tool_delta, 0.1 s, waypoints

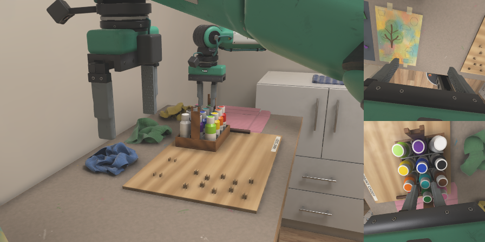R 78 289 1121, 0 100 0, -94 0 34, 30. L -74 143 480, 0 100 0, 37 0 93, 110. Base. Camera 1242, 0 30 95, 100 1 0

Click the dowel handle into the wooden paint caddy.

R490490493500500480500 L500500500500500500500 B500500500
